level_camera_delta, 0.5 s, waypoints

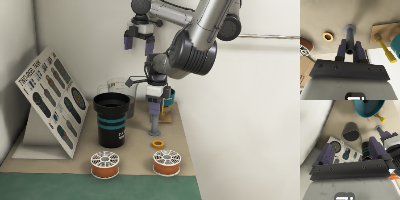R -29 370 1330, -4 100 0, 79 2 -62, 94. L 44 539 1138, 0 100 0, 30 0 95, 23. Base. Camera 637, 2 40 91, 100 -4 0

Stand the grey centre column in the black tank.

L496471499500500500477 B500500500
